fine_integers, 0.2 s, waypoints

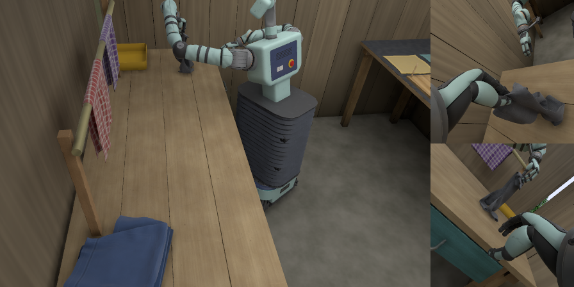R 473 -34 863, 23 36 -91, 50 76 42, 40, tips 13 13 104, 18 66 105, 4 66 105. L 585 236 1048, 0 0 -100, -23 97 0, 1, tips 12 -30 106, 18 -43 106, 4 -44 106. Base. Camera -1019 1434 1893, 55 -52 -66, -66 -75 4
47335,-3352,86290,8432,28355,6308,4018,1308,1301,10423,1755,6581,10518,353,6577,10550,58497,23552,104842,3595,-31177,54,130,1169,-2990,10560,1804,-4333,10585,428,-4427,10596,0,0,0

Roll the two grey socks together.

47331,-3340,86291,8434,28351,6299,4065,1309,1203,10461,1758,6608,10514,351,6571,10554,57324,24683,103410,4001,-31118,55,0,1880,-7181,8072,1469,-1662,8995,440,-2916,9717,0,3,-2
